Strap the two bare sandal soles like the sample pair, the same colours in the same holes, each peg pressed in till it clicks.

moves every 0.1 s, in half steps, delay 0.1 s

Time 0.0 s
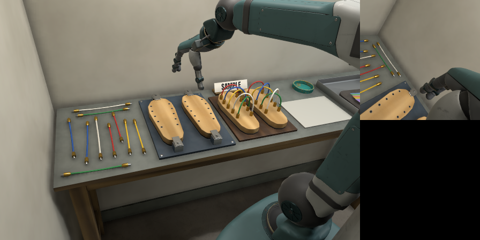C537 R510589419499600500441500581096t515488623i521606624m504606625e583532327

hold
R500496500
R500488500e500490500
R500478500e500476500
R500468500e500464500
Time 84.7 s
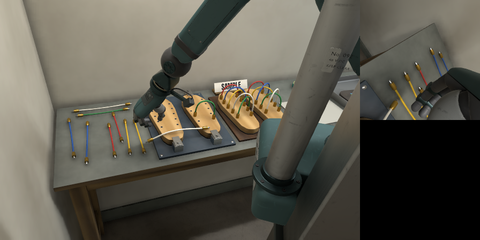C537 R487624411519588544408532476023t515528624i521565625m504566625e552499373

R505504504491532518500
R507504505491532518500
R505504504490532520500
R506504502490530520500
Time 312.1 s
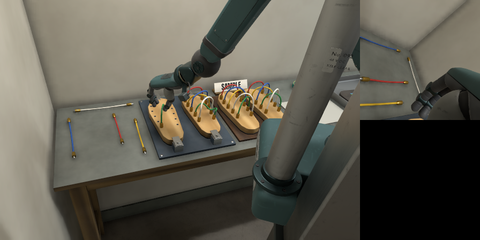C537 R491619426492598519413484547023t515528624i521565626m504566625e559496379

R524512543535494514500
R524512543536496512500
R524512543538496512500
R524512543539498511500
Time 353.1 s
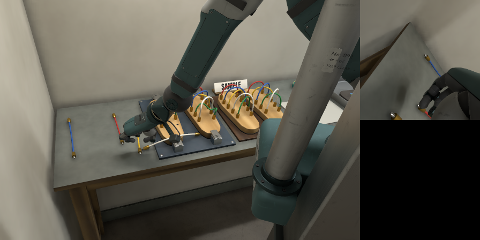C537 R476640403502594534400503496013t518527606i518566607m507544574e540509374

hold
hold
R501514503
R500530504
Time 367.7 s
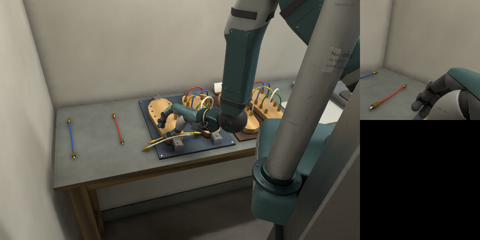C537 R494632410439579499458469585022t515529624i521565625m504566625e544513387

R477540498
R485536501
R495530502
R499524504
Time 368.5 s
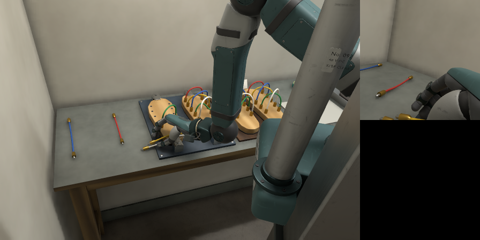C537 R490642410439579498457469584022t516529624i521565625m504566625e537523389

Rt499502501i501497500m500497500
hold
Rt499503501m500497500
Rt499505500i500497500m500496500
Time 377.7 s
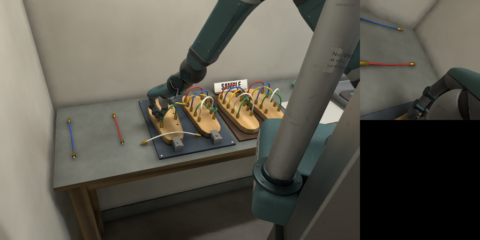C537 R489634432501600503419499559000t515538625i522549623m504549620e551507387

R499510497
R496508499
R494506500t500504498
Rt500503498
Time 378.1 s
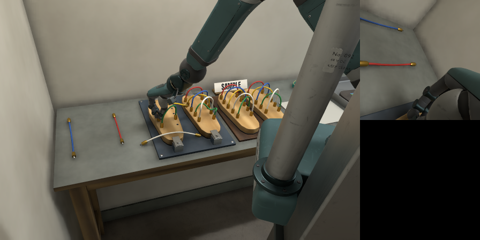C537 R489634432501600503419500559000t515538625i522549623m504549620e551507387

R496508499
Rt500507497
Rt500511497
Rt500510497
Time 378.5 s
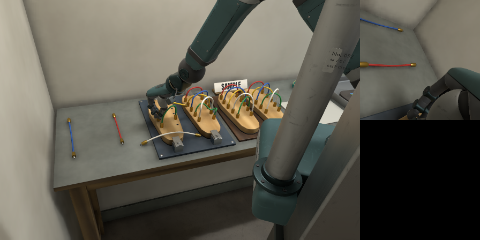C537 R488634432501600503419500559000t516537624i522548623m505548620e550507387

hold
hold
R498506499
R498512499
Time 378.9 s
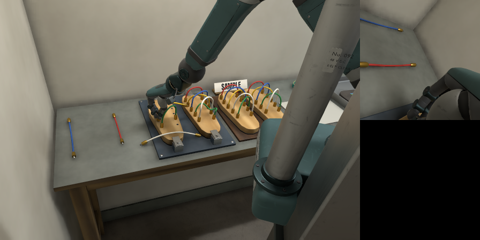C537 R488634432501600503419500559000t515538624i522549623m505549620e550507387

R499516497
R501522496t499505499
R501526496t499506499
R501526498
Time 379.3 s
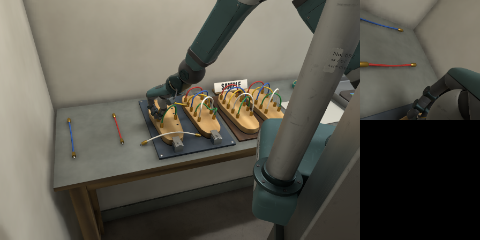C537 R488635432501600503419499559000t515537625i522549623m505548620e550508388

hold
Rt499509498
Rt500511497
Rt500502500i500502502m500509506
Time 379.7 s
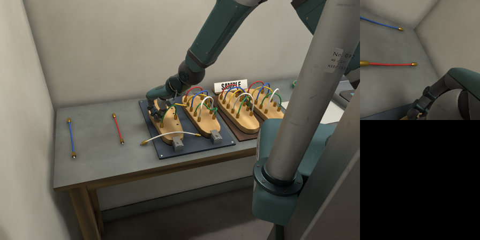C537 R488635432501600503419499559000t515538625i522549623m505548620e550508388

R503512499i499501502
R504502501t500502499i499499501
R504500501i500496499
R502498501t499508498i500497499m500505503
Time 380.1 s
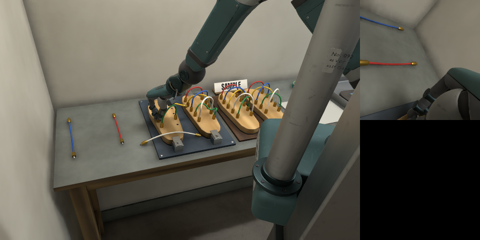C537 R489635432502600503419500559000t516538625i521551626m505554624e550508388

R502494501
R502492501
R499492502
hold
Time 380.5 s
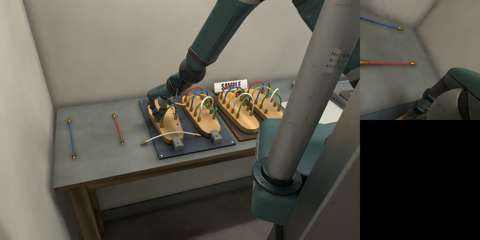C537 R489634432502600502419500559000t516541625i521550625m505556625e550507387

hold
hold
hold
hold
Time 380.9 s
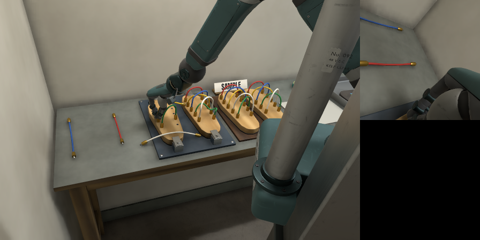C537 R489634432502600503419500559000t516540625i521550626m505556625e551507387

Rm500499500
hold
hold
Rt500506498
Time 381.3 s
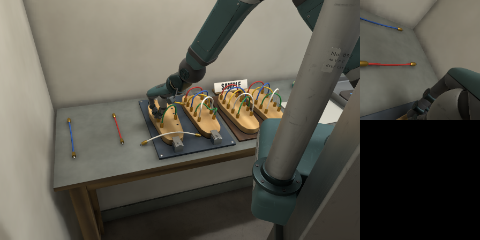C537 R489634432502600503419500559000t516540625i521550625m505556625e551507387

Ri499497499
hold
hold
R497498501i500498499
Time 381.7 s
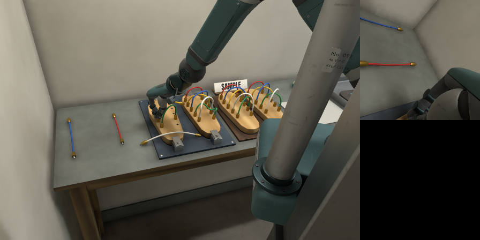C537 R489634432502600503419500559000t516540625i521550625m505556625e551507387

R495496502t500501499i500502500m499503500
R490486492500498500500t500493499i500510500m499507500
R484474481500494500500t500489499i500516500m500509500
R483454476500494500500t500490499i500513500
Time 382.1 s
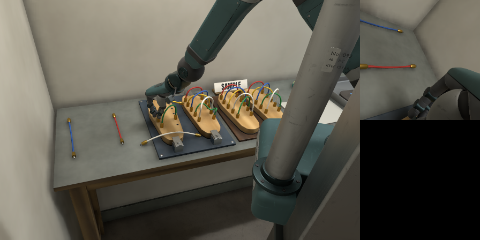C537 R487632431501600503419500558006t515537624i521554625m504560625e551507387

R485440477500494500500t500493500
R489436485
R492444488
R496466494
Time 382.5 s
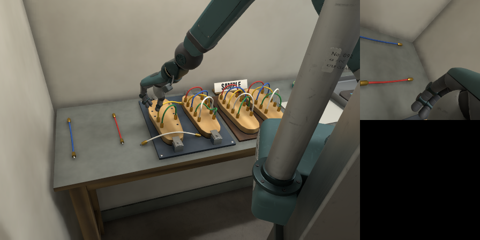C537 R484621428501600503417499555022t515528624i521565625m504565625e554501381

hold
hold
hold
hold
hold
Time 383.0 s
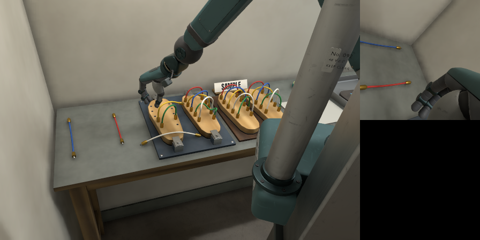C537 R484618427501600503417500555022t515528624i521565625m504565625e556498380

R496500499491512501500
R495500496480524501500
R495502496476530501500
R495504496476530501500
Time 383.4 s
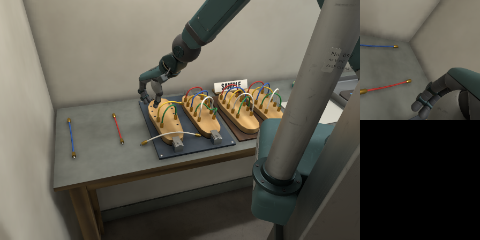C537 R483618426500600493423504564022t515528624i521565625m504565625e556499380

R495504496478532502500
R495502496478532502500
R495502496478532502500
R495502496478532500500
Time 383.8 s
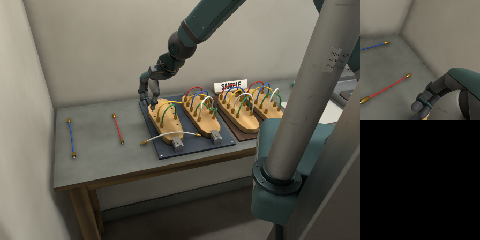C537 R482618425495597478439515578022t515528624i521565625m504565625e555500381

R496502494478532500500
R494502493480534501500
R496504494480534501500
R495504496481534499500
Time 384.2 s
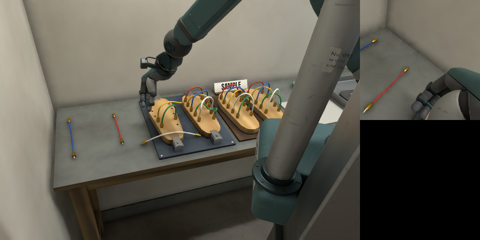C537 R480619423488593465459527587022t515528624i521565625m504565625e554501381

R496504494481534499500
R496502494482534497500
R496502494482534497500
R496504494484534498500
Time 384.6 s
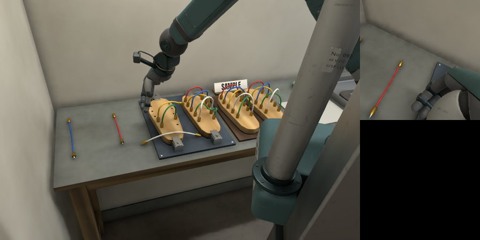C537 R479619422479588457481540590022t515528624i521565625m504565625e552502382

R497504492484534498500
R495502492484536496500
R495502492484536496500
R495504492485536494500
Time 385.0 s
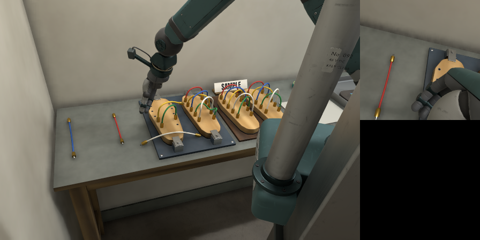C537 R477620420469583453505550586022t515528624i521565625m504565625e551504382

R495502492485534494500
R495502492487534495500
R495502492488536493500
R497504492488536493500
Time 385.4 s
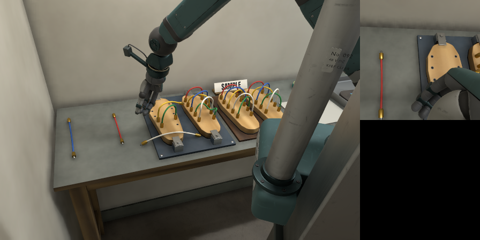C537 R476620418460580454528558577022t515528624i521565625m504565625e549505382

R495502492488536493500
R495502490490536492500
R494502489490536492500
R494502489491538490500
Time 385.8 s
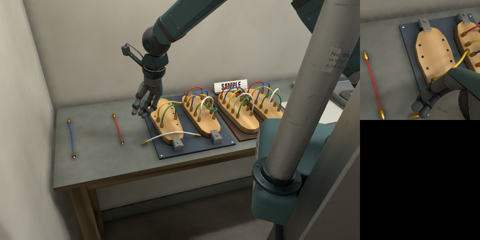C537 R475621417453578460549561562022t515528624i521565625m504565625e547507381

R494504489491538490500
R494508489493536491500
R494514489494536489500
R492522488494536489500
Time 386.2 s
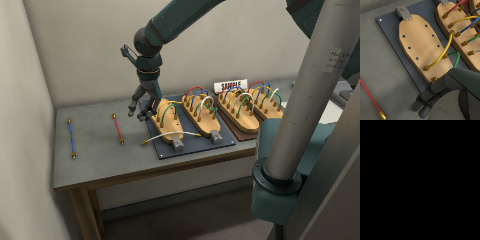C537 R473622415449580468568560542022t515528624i521565625m504565625e544509381

R494532489496536488500
R494540489496536488500
R492544488497536486500
R491542490498534489500
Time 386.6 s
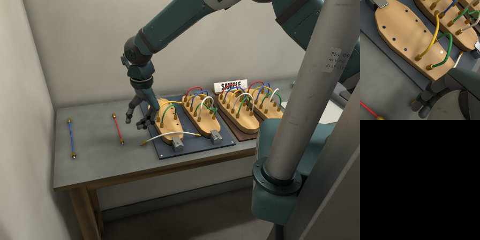C537 R471629413449584479581555520022t515528624i521565625m504565625e539515381

R496528494498522493500
hold
hold
R500498500500500500500
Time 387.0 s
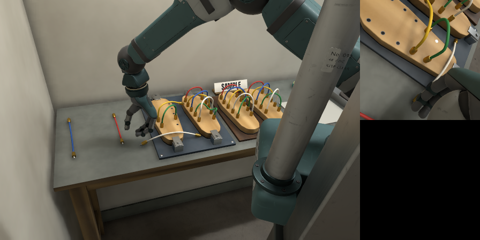C537 R471634412451586485586551509022t515528624i521565625m504565625e535520381

hold
R497502501
R484518513495500490500
R470534523490500481500
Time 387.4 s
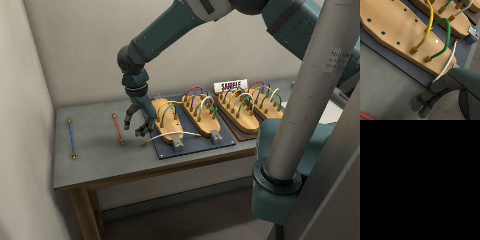C537 R470634412451586485586550509022t515528624i521565625m504565625e535521381

R467542526490502481500
R474538522494502489500
R485530516498502495500
R489524511
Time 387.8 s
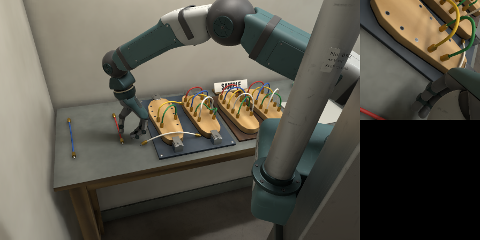C537 R464642417462590480591540505022t515528624i521565625m504565625e528538386

R493514506
hold
hold
Rt500503500i501497500m499497500
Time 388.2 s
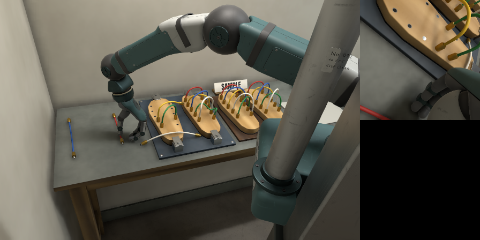C537 R463645418462590480592540505022t515528624i521565625m504565625e527543387

Rt499502501
Rt499503501m500497500
Rt500504500i500497500m500496499
Rt501506500m500496499
